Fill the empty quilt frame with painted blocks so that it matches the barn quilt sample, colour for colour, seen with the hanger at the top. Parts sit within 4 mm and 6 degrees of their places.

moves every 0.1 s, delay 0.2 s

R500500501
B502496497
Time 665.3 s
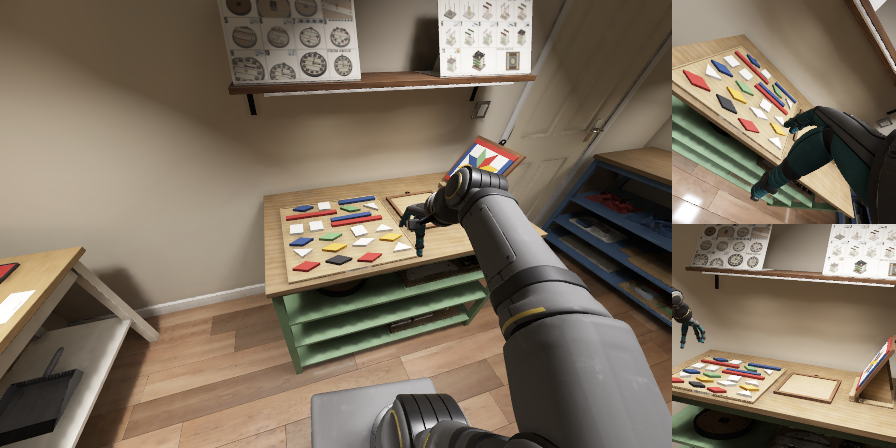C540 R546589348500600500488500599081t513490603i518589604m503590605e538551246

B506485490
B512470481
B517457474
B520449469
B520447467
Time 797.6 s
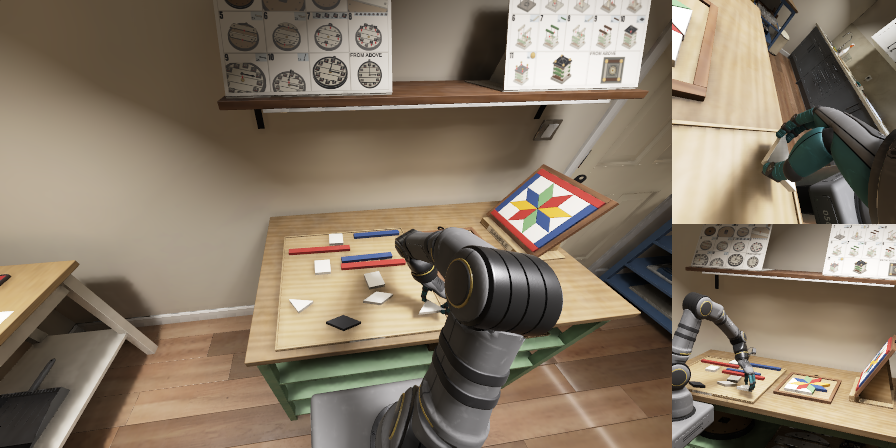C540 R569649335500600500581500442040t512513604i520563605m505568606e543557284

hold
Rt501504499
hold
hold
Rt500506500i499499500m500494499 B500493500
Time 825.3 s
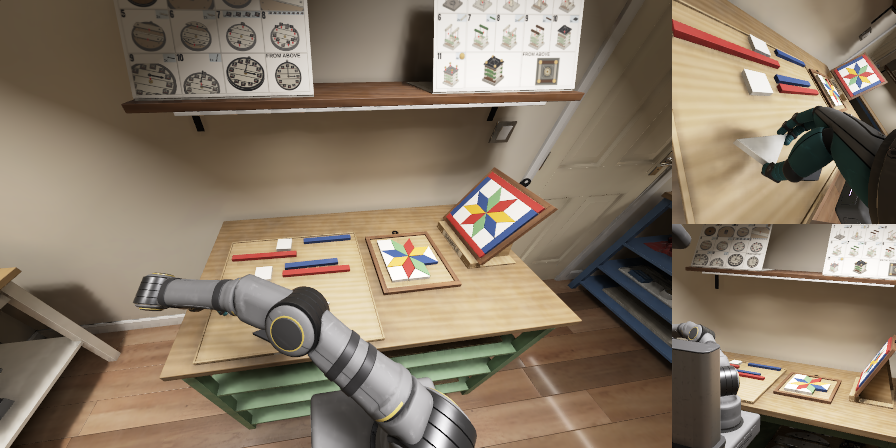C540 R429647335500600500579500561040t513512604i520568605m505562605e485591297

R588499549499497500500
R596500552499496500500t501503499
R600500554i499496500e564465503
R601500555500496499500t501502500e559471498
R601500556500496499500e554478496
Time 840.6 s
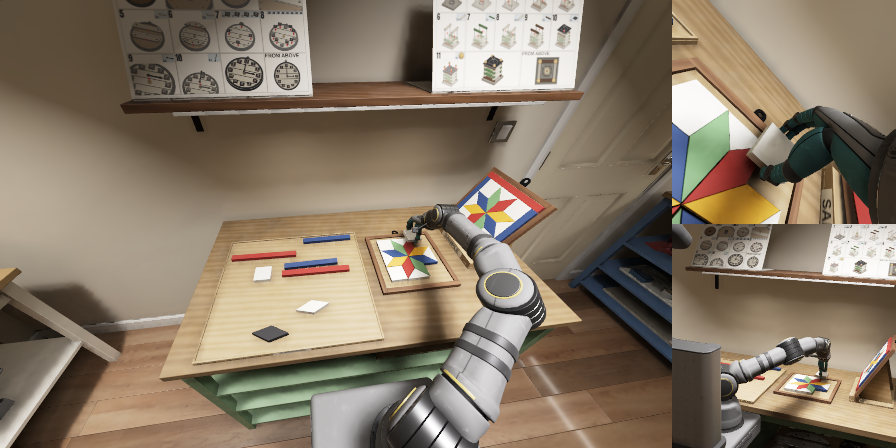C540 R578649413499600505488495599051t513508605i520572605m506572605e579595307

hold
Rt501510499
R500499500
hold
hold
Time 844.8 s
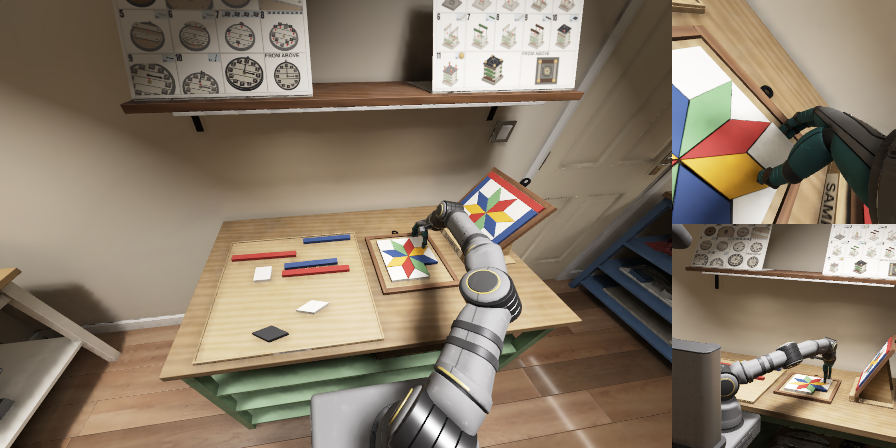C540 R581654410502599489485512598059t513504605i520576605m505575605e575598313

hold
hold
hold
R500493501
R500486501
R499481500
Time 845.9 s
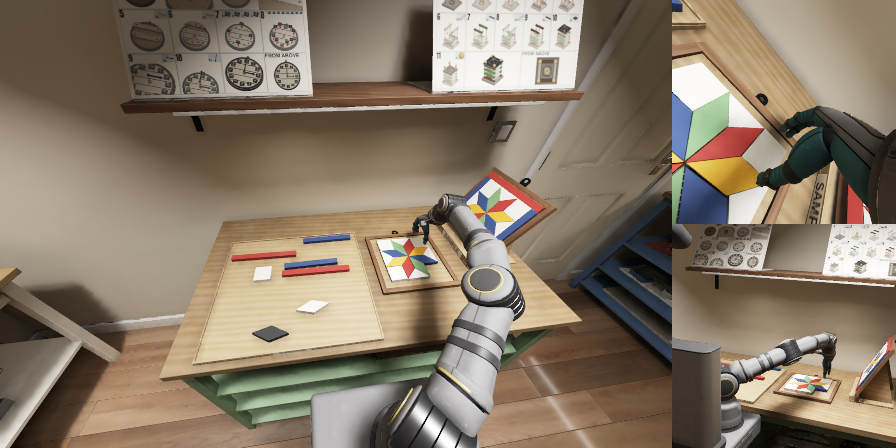C540 R580647409502599489485512598063t513501605i520577606m506578605e574595312

R433499482
R416500477502501501500e488459483
R402500473502501501500e477457487
R394501470502501501500e467458491
R390501469502500501500
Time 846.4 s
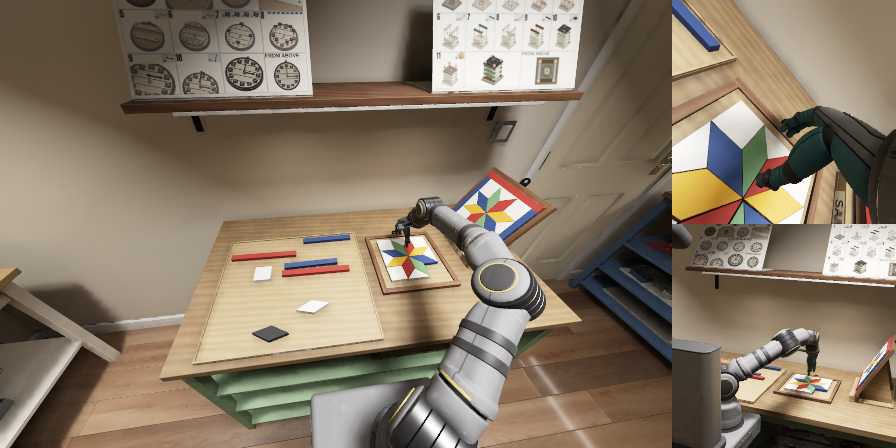C540 R558646404502600490486510598064t513501605i520577605m506578605e573585307

R389501468502500501500
R389500468502501501500
R389499469502501501500e444480503
R388499469503501501500e445488506
R388499469e446497509
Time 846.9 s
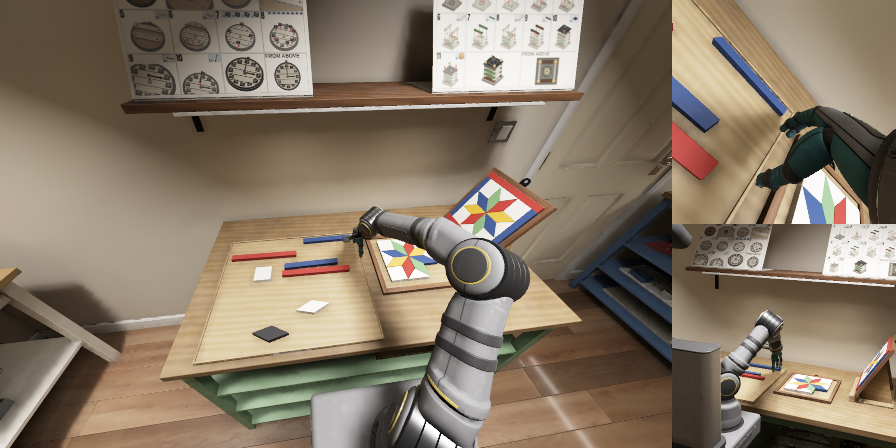C539 R517645393502600493487507599064t513501605i520577605m506578605e558568306

R388499469503500501500e444503512
R389499470503501501500e443511513
R392500470503501501500e442517514
R397500472503501501500
R409502474
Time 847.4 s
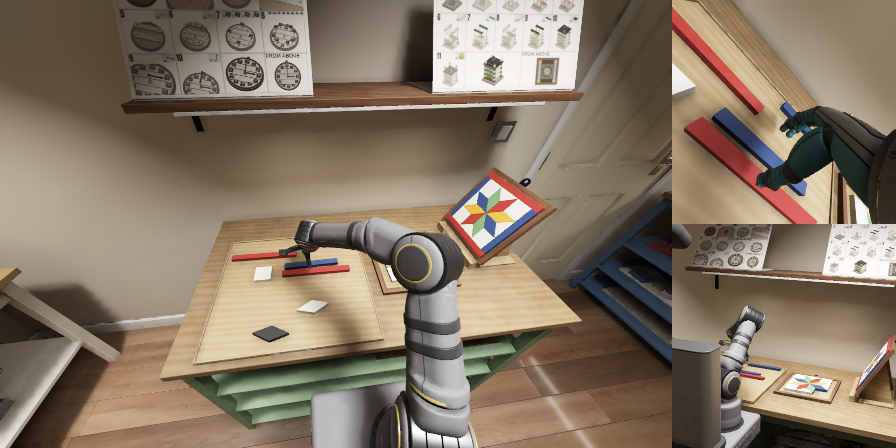C539 R469645380501600497488503599064t513501605i520578605m506578605e532568311

R424504478502500501500
R445505483502500501500
R464505489
R480503494
hold
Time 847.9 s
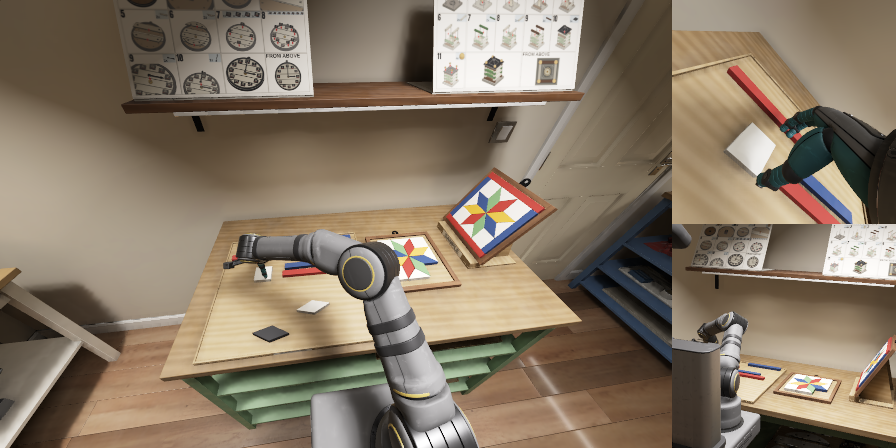C539 R442646372501600499488501599064t513501605i520578605m506578605e516575313

hold
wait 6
R502499501
hold
hold
hold
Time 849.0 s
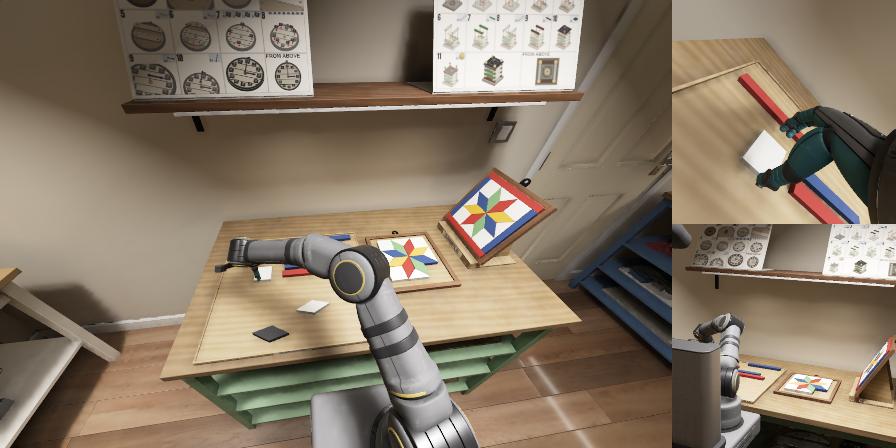C539 R438647371500600500488500599064t513501605i520578605m506578605e512577313

R502506501
R503513503
R503518503
R502518502t500502500i500498500m500497500
R501514500t500504500i500496500m500495500
R501509500t500504500i500496500m500495500
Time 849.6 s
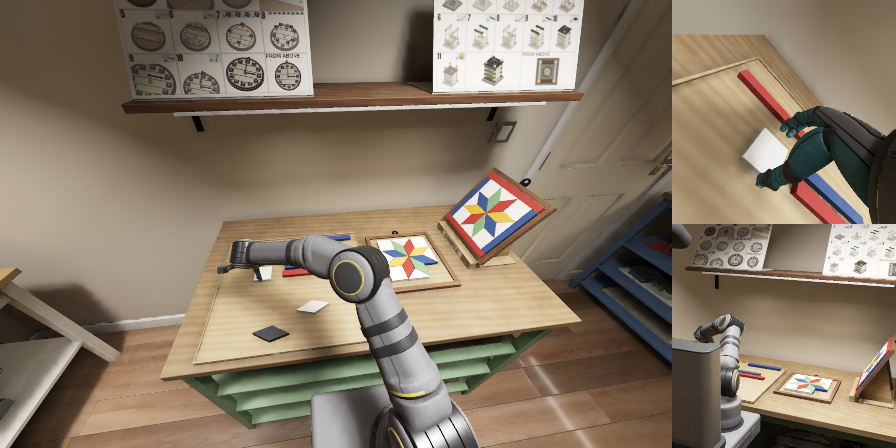C539 R438650372500600500488500599064t513501605i520577605m506578605e511579314

Rt500504500i500496500m500495500
R501502500t500504500i500496500m500496500
Rt500501500i500501500m500499500
Rt500504500i500499500m500498500
Rt500508500i500497500m500496500
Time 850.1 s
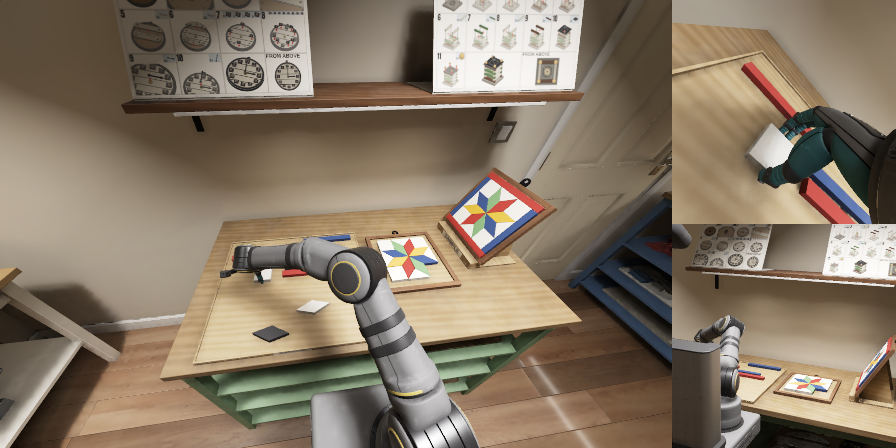C539 R439653372500600500488500599054t513505605i520572605m505572605e511580314

Rt500509500i500496500
Rt500510500i500495500m500494499
hold
R501498500
R501493500
R501486500
R502479501e505495499
R503477502
R507480503
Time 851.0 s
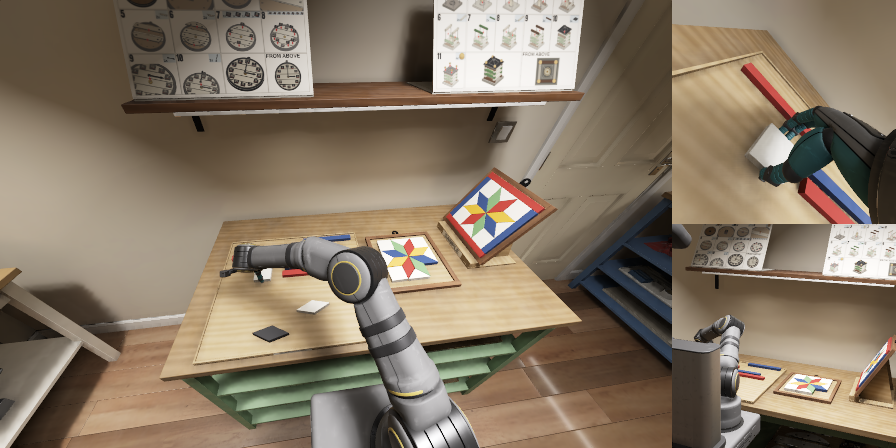C539 R439652372500600500488500599051t513507605i520571606m506571605e511579314

R512484505
R526490510
R542494515
R562497521
R579499525e549478494
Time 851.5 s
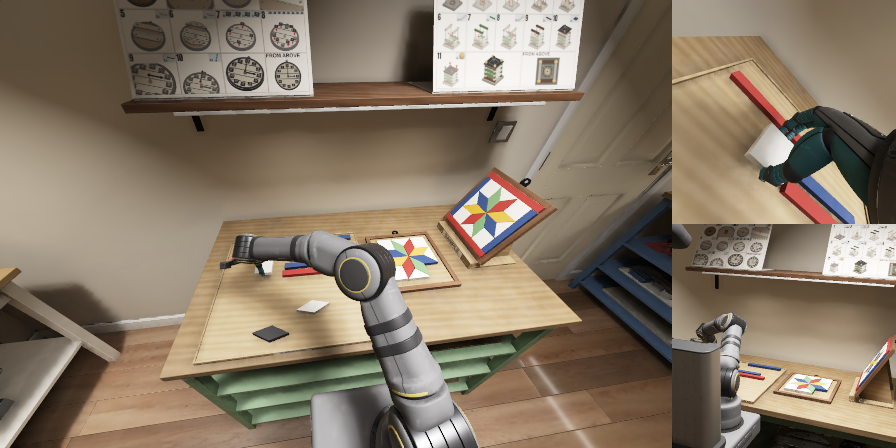C540 R440647373500600500488500599051t513507605i520571606m506571605e513578312

R593499526e555477490
R602500524e556478485
R607500520e555478479
R609500516e552481476
R610500511e550485474
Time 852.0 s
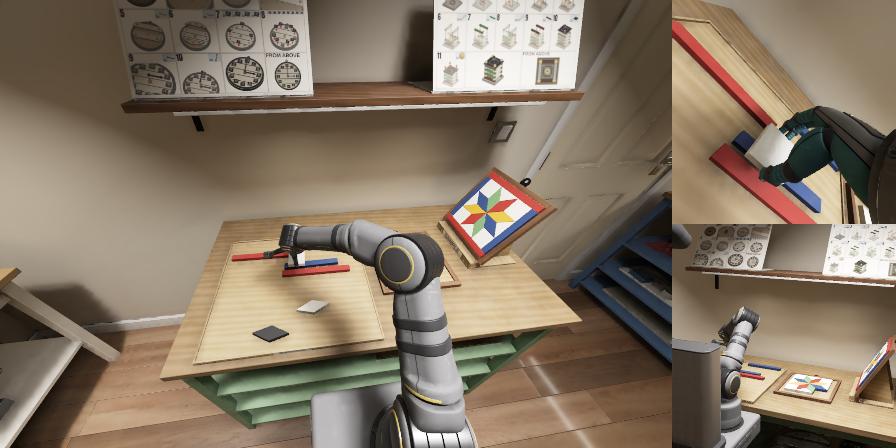C540 R469647382500600500488500599051t513507605i520571606m506571605e531569310

R610500507
R610500502500499500500
R609500498t501509499
R609500493e556506470
R607500490e560513467
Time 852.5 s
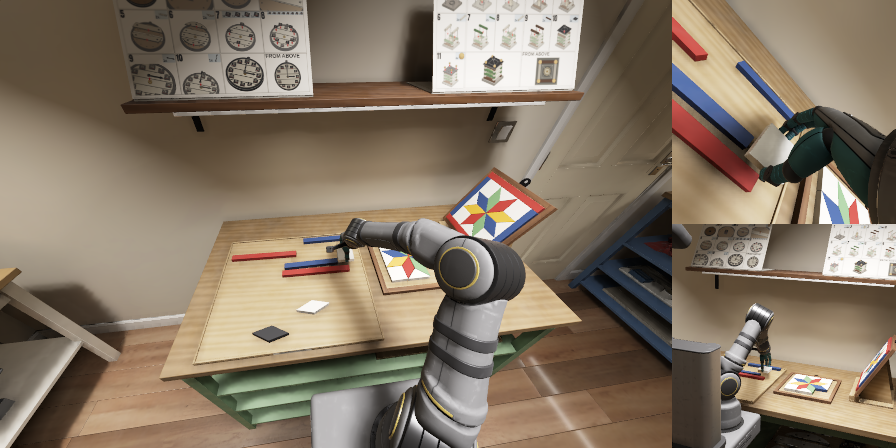C539 R513645387500600500488500599051t513507605i520571606m506571605e553561301

R606499485e561519464
R604499482e558524461
R599500478e552527459
R592501476e546529460
R579505476
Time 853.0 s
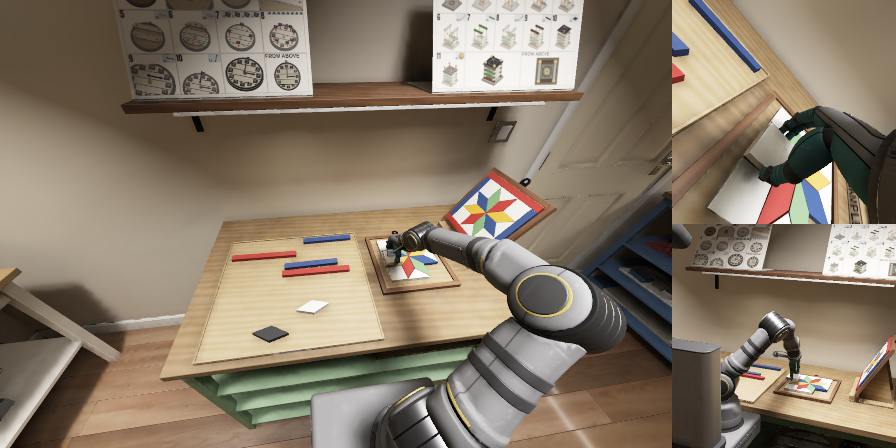C539 R555645384499600500487500599051t513507604i520571606m506571605e575566288

R566508479
R547509484
R531507489
R517504494
hold
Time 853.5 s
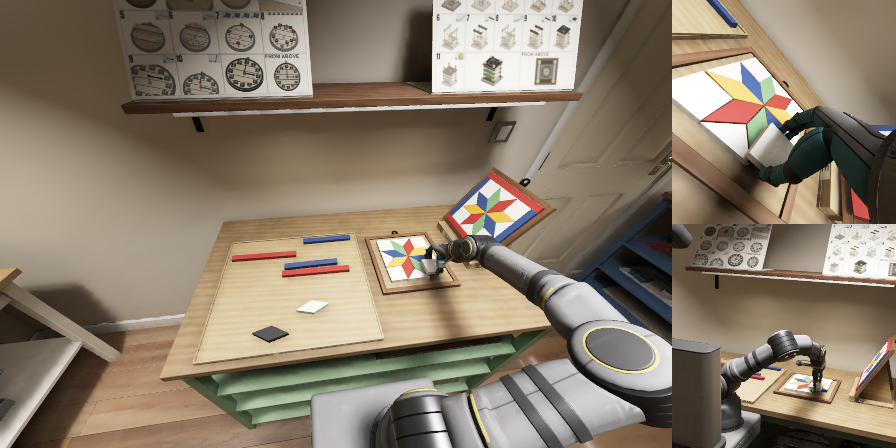C539 R585647375499600501487499599051t513507604i520571606m506571605e589576275

hold
hold
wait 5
R499501500
R498501500
hold
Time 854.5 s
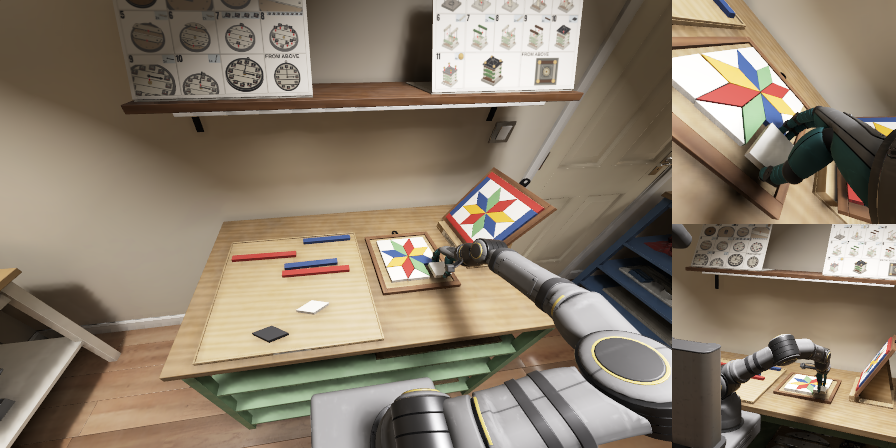C539 R589648374500600500487500599051t513507604i520571606m506571605e591578273

R499500501
hold
hold
hold
R500503501500499500500
R500507501500498500500
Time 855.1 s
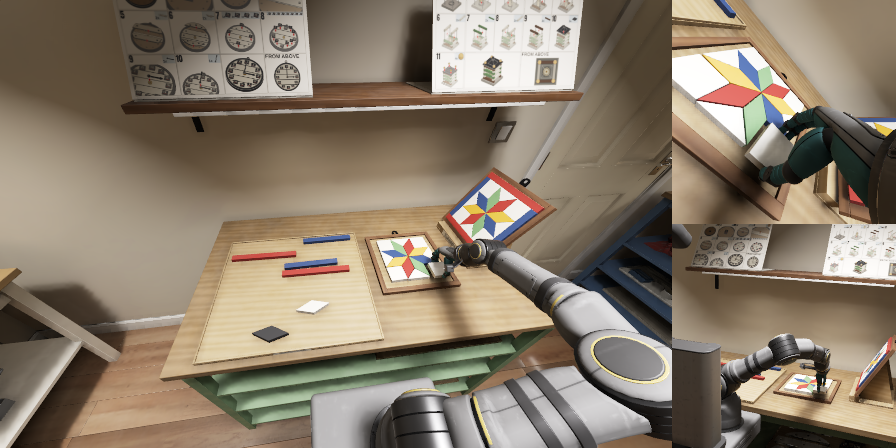C539 R589648374500600500487500599051t513507604i520571606m506571605e591578273

R500510501
R500512501
R499510501
R498508500
R497505500
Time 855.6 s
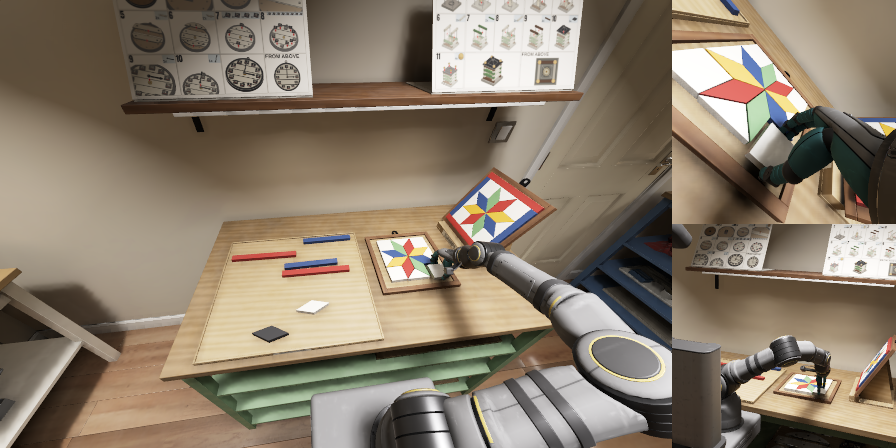C539 R589651374500600500485500599051t513507604i520571606m506571605e592579274

R497503500t500507500i499497500m500496500
R498501500t500502500i500499500m500499500
R499500499t500499500i500501500m500501500
R500499498503500500500t500499500m500501500
R500498498507500501500t500498500i500502500m500502500
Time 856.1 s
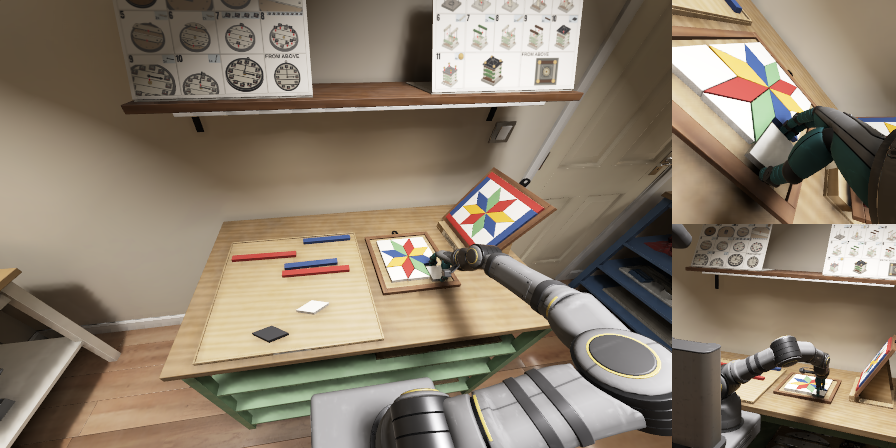C539 R588653374500600500485500599053t513506604i520571606m506571605e592580275

R500497498510500501500t500498500i500503500m500503500
R500497499510500501500t500498500
R500498503507500501500m500502500
R499498507
R498499510
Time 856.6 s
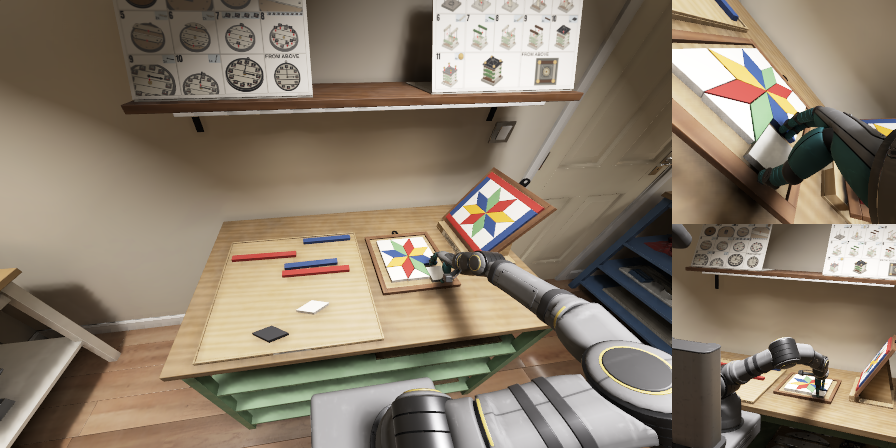C539 R588652373499600510485490598058t513504604i520575606m506575605e592580271

R498500512
R498500511
R499500508
R499499505
R500498502
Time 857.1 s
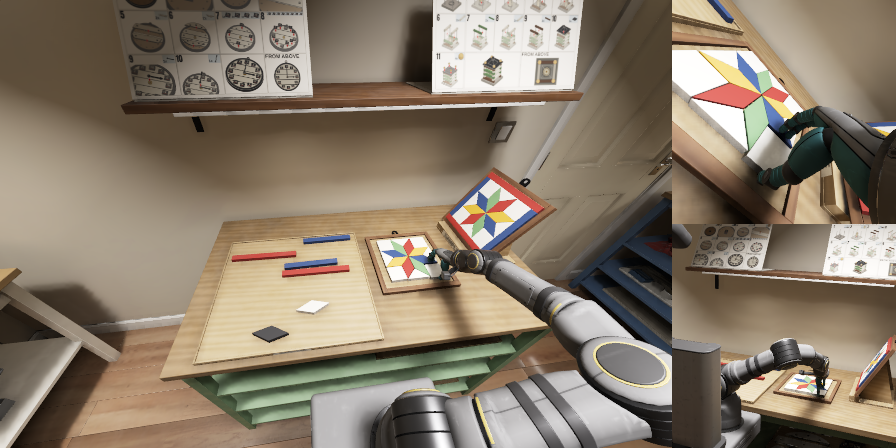C539 R588652377498599512485488598059t513503604i520575606m506575605e593581273

R500498500
hold
hold
hold
R500493501
R500486501
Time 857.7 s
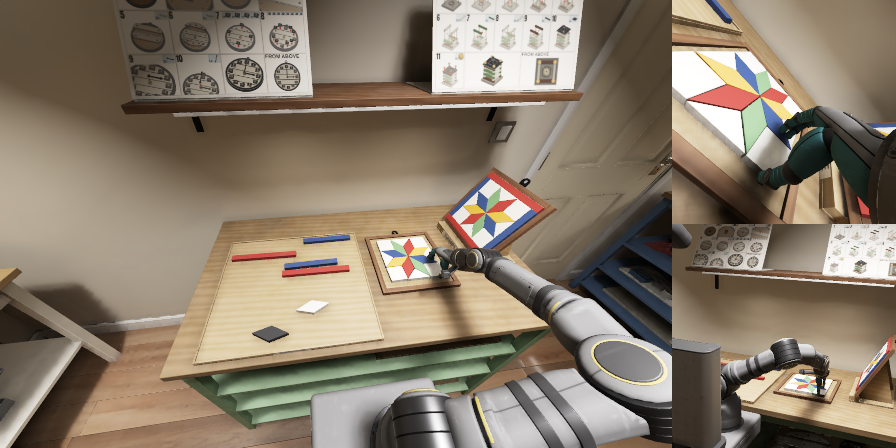C539 R588652377498599512485488598059t513503604i520575606m506575605e593581273

R499481501
R497481501t500504500i500498500m500497500e498497495
R493486502t500509500i500493500m500492500
R488492504t500513500i500489500m500488500
R474496509499500500500t500511500i500489500m500489500
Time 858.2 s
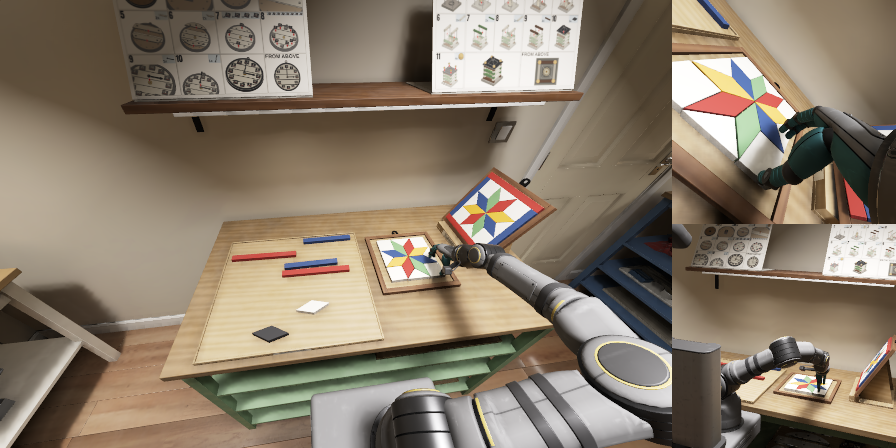C539 R587646378498599512485488598056t513505604i520574606m506574605e592580272

R457498515t500503500i500499500m500499500
R436499520498500499500t500507499i500498499m500497499
R419500523497500499500t500502500i500497500m500498500
R405500523497500499500t500501500i500497500m500498500
R397499521497500500500t500504500i500495500m500496500e435468545
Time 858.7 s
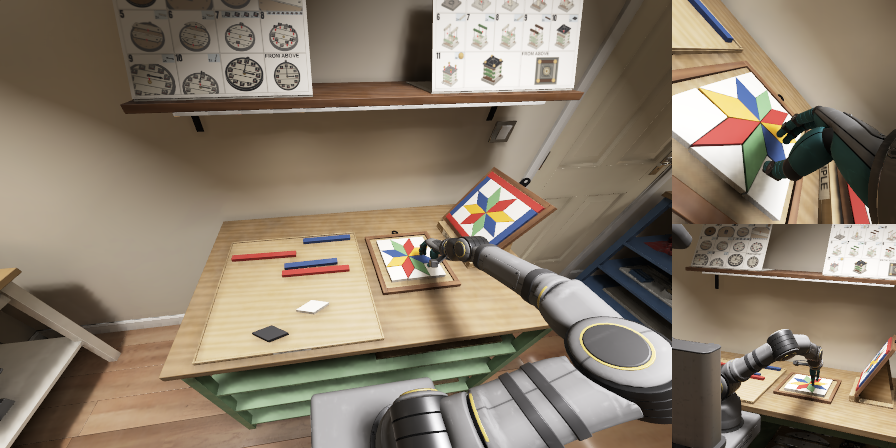C540 R571647381498599510485490598034t513517604i520564605m506563605e581573281

R391498517497500500500t499500500i500499500m500499500e431475540
R388498513497500500500e432483535
R386498507497500499500t500498500e435490530
R385498502497500499500
R388498497
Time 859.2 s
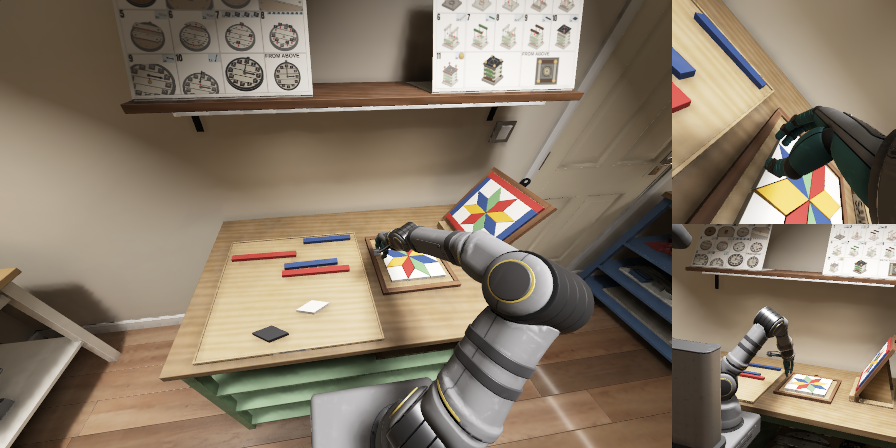C540 R530647388499600505485495599030t512518604i520561605m506561605e555563296

R393499493498500500500
R405501490498499500500
R420504488498499500500
R442505490e475511515
R462505492499500500500
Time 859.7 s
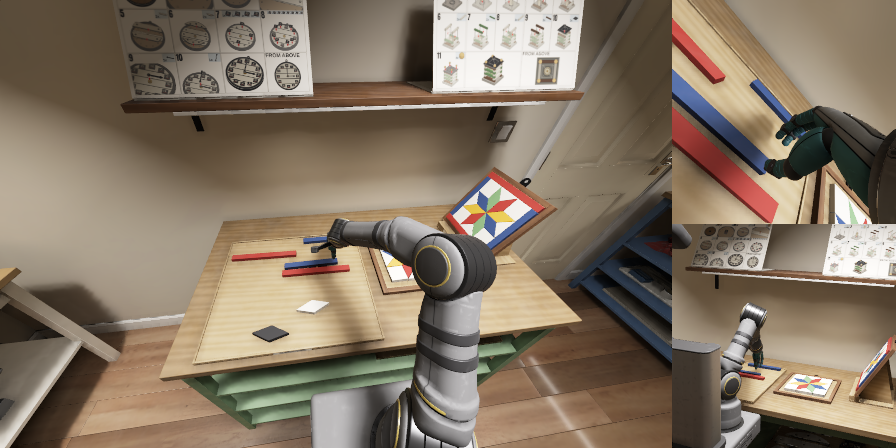C540 R489647387500600501485499599031t513518604i520561605m506561605e537565305

R480503496
hold
R497500499
hold
hold
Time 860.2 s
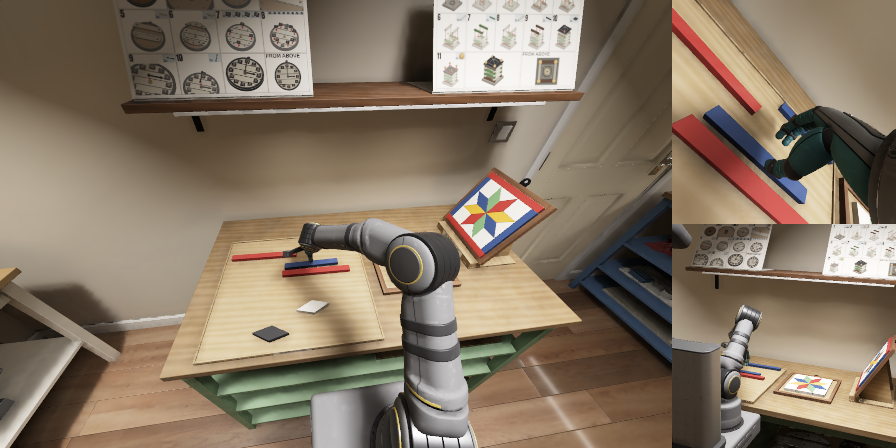C539 R478647385500600500485500599031t513518604i520561605m506561605e534565309

hold
hold
hold
hold
R502499500
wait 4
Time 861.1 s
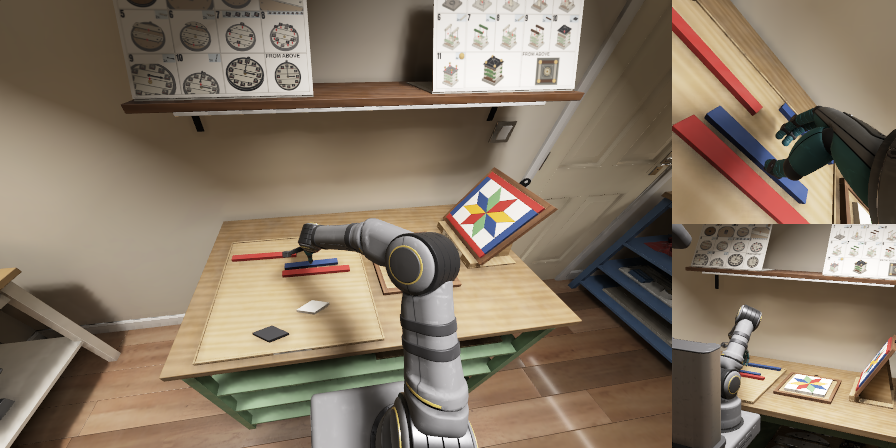C539 R478647385500600500485500599031t513518604i520561605m506561605e534565309

R501507501
R501513501
R501518501
R501518500t500502500i500497500m500497500
R501514499t500504500i500495500m500495500
R501509498t500504500i500495500
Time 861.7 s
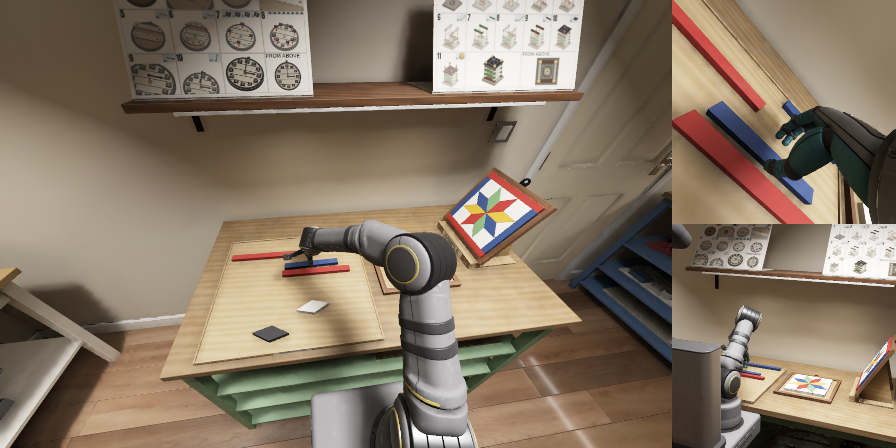C539 R478651385500600500485500599030t513518604i520561605m506561605e534566310

R501505497t500504500i500495500m500495500
R502502497500501500500t500502500i500498500m500499500
Rt500506499i500497499m500497499
R501500499t501509498i499496498m499496498
Ri499496499
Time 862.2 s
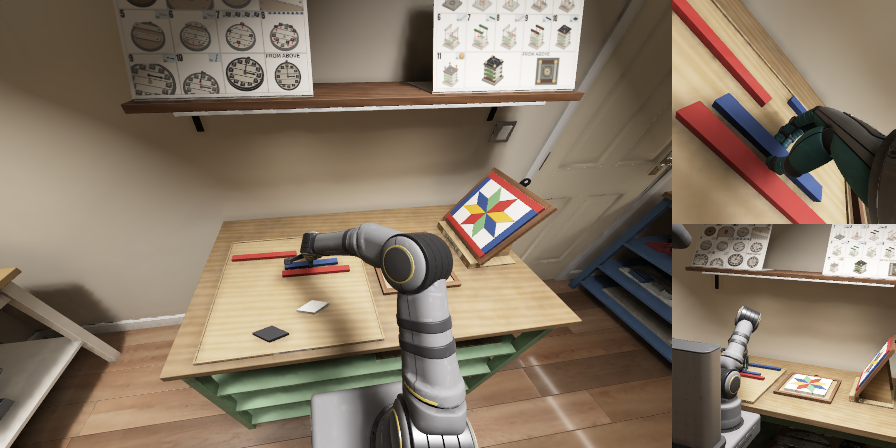C539 R479654384500600500485500599020t513522604i520555605m506555605e533567310

Ri499495499m500496499
hold
Rt500508498
R501499500
R501493500
R501486500
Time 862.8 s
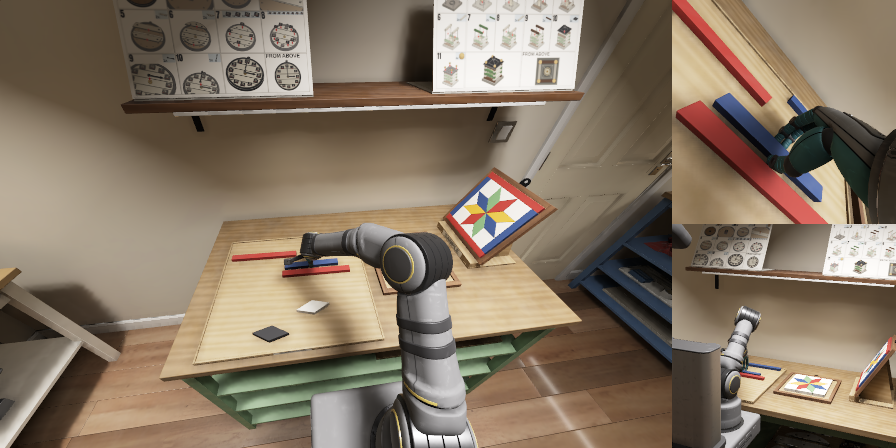C539 R479654384500600500486500599018t513524604i520554605m506554605e532567310

R501480500500499500500
R502477501500498500500
R503480502500496500500
R507484504500493500500
R514491507499485500500
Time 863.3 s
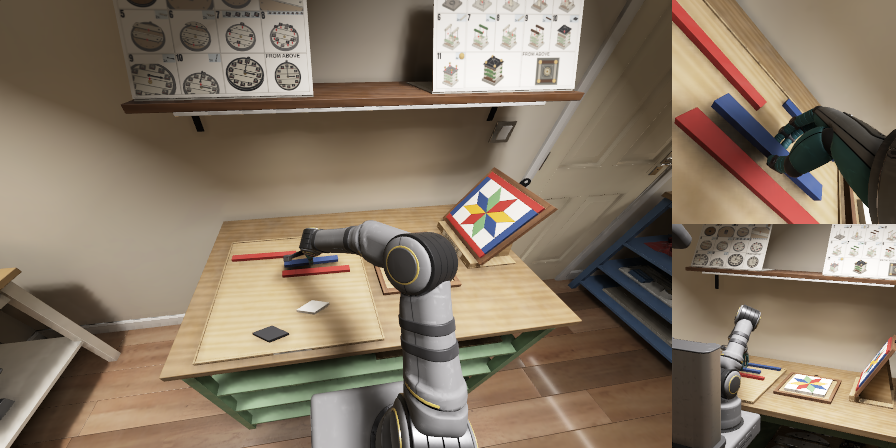C539 R479649384500600500485500599017t512524604i520554605m506554605e534565308

R524496510499477500500
R536499512499467500500e557519511
R545499513500459501500
R553498511500453501500
R560496509501451502500
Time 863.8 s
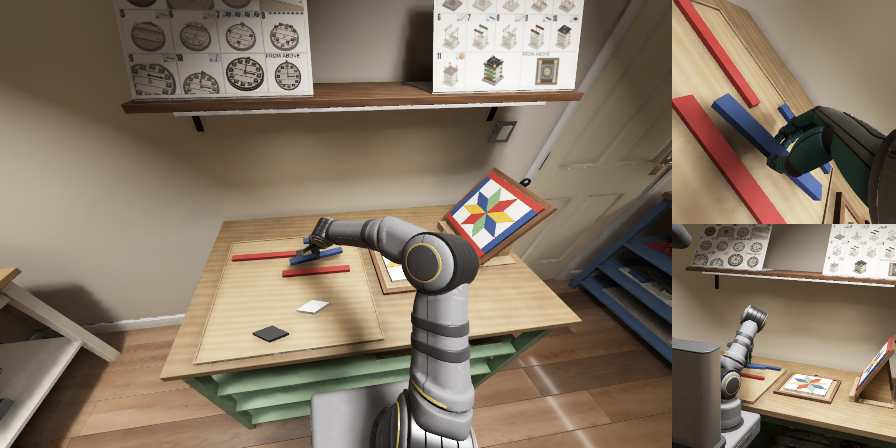C539 R485645386501600499464501593017t512524604i520554605m506554605e543566309

R567496505501449502500
R573497502501449502500
R578499499500449502500
R580501496500450502500e522551504
R577506494499454502500e508540508
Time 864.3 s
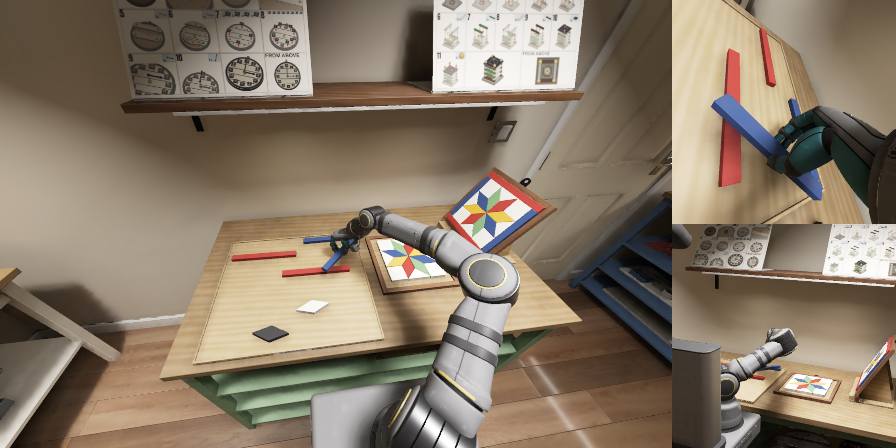C540 R506647389502600500415501553017t512524604i520554605m506554605e570589312

R570509494499460501500e498531511
R554510495499470500500
R537508496499479500500
R521505497
hold
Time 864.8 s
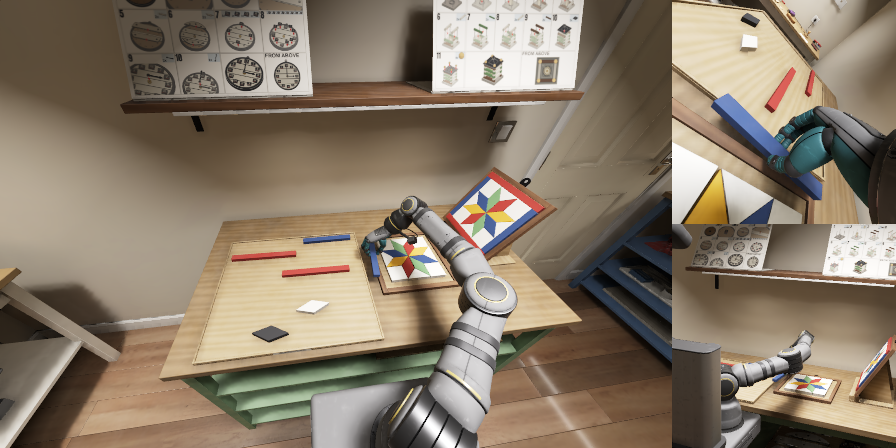C540 R534649387499600501400499497017t512524604i520554605m506554605e575605314

R504501499499498499500
hold
hold
R500500500
hold
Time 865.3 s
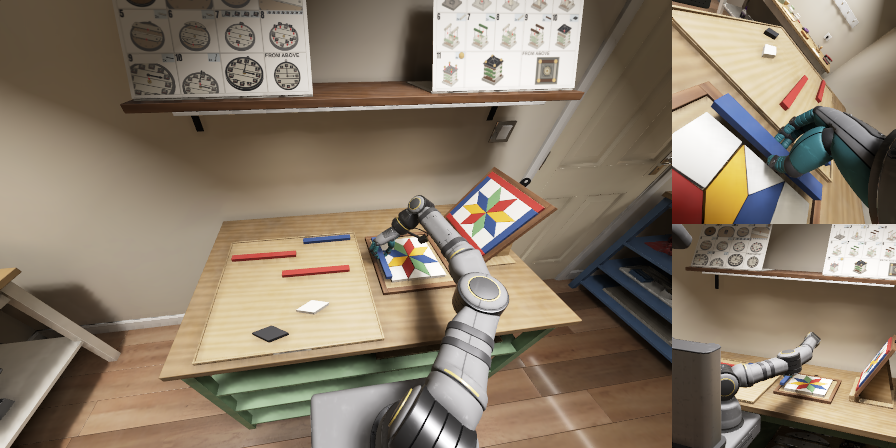C540 R539650387500600500401500487017t512524604i520554605m506554605e574606316

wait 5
R499503500
R498506501501501500500t502508498i500496499m499496498
R498508501
R499508501
R502506501
R505504501
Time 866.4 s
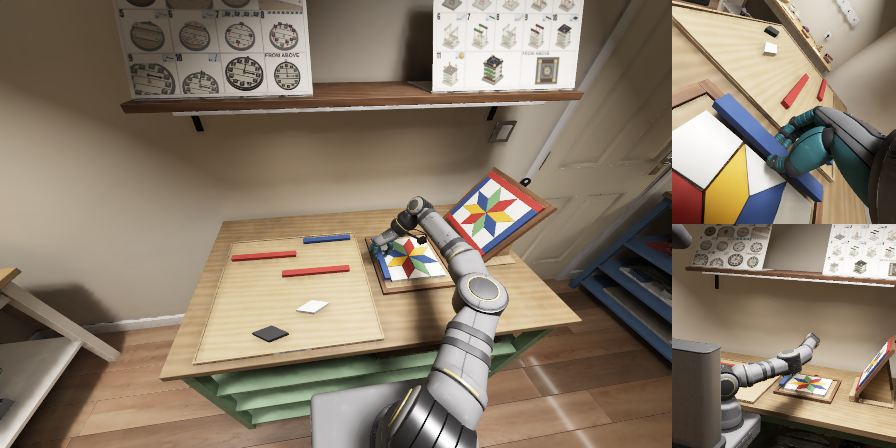C540 R539652387500600501401500488017t513524604i520554605m505554604e574607316

R506502501
hold
R503500500
hold
R499499500500499500500
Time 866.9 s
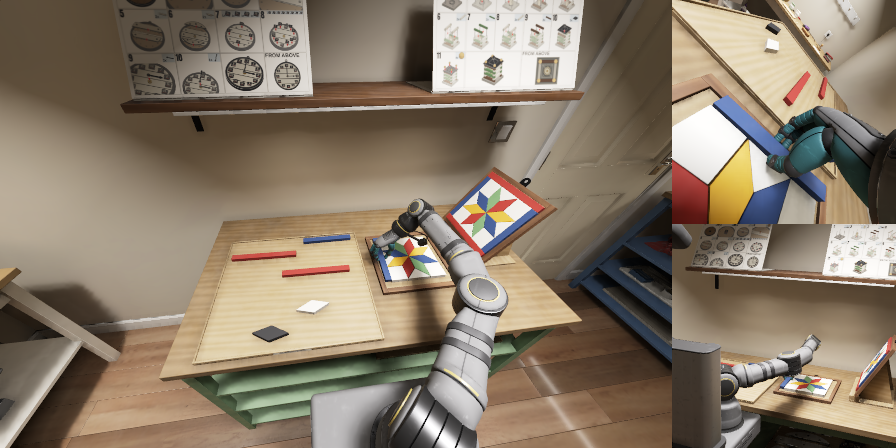C540 R540653387500600501401500488017t513524604i520554605m505554604e574607316

R498499499501498500500
R498500499504498500500
R499499499508499501500
R499499499
R500499499506500501500t500506498i499497499m500497499
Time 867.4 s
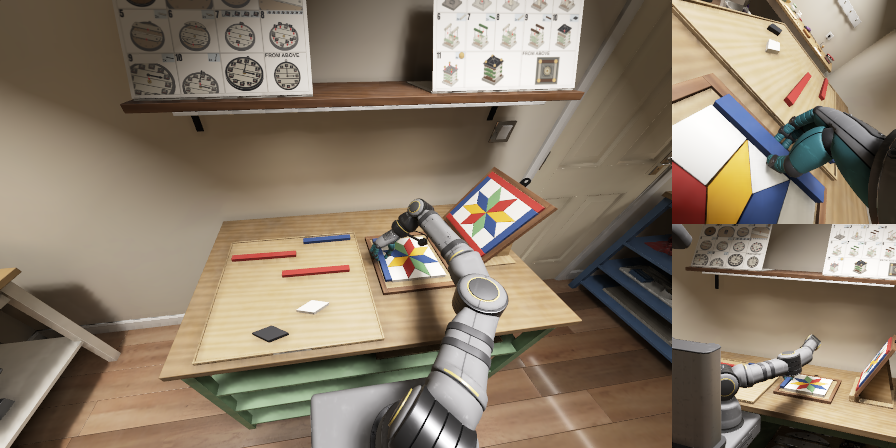C540 R540653387500600503401500486017t513524604i520554605m505554604e576607315

Rt500502500i500499500m500499500
R501500500501501500500t500499500i500501500m500501500
R500499500t500499500i500501500m500501500
R500499500500501500500t500498500i500502500m500502500
Rt500498500i500503500m500503500
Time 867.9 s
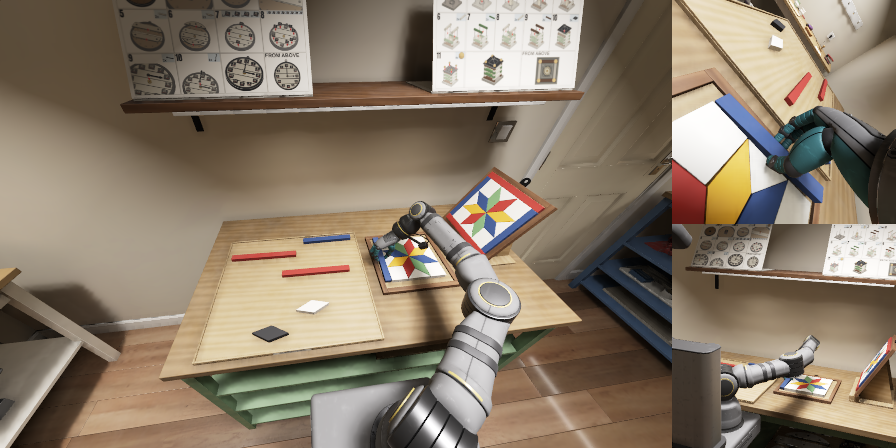C540 R540653387499600509401500486019t513523604i520554605m505554605e578607312

R500498500t500498500i500503500m500503500
R500497500t500498500i500503500m500503500
R500497500
R500497500
Ri500501500
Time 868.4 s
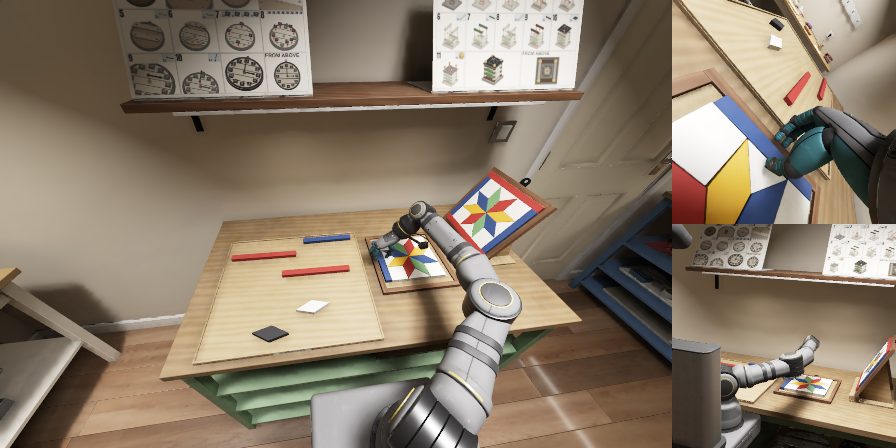C540 R540653387499600509401500487025t513520604i520558605m505558605e578606312

Rm500501500
hold
hold
R500494500
R500489500
R499484501500501500500
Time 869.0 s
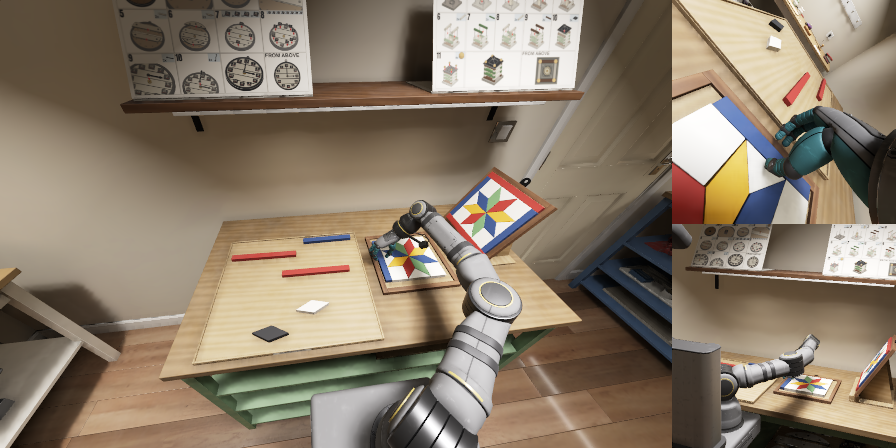C540 R540652387499600509401500487028t513519604i520560605m505560605e578606312

R497485501500502500500t500498500i500501500m500501500
R493489504500504500500
R486493507499509500500
R470497517499519500500e493497505
R454499526498531500500
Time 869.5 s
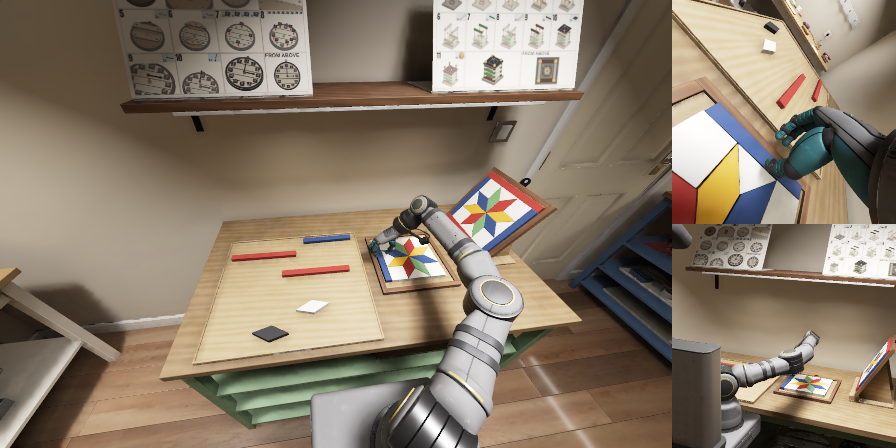C540 R539647388499600509401500489030t513518604i520560605m505561605e577604312

R439500535498542500500
R431499540498550501500
R430499542498555502500
R432499542499558503500
R437499539499559503500e441469516
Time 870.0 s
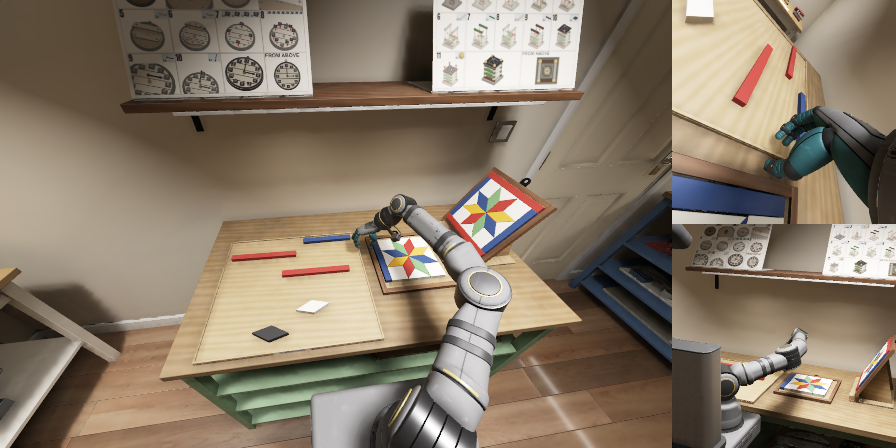C540 R519647399504600504407502536031t513518604i520561605m505561605e568598317

R442499535500558503500e434473514
R449500529501554503500
R457501523502548503500
R469501516502537502500
R479501510502526502500
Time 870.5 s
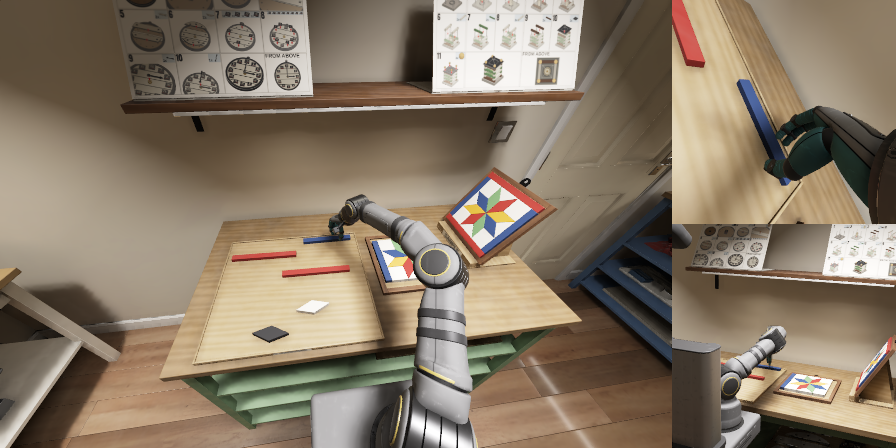C539 R498646413502600498458502591031t513518604i520561605m505561605e546587324

R489501506502515501500
hold
R499500501501503500500
hold
hold
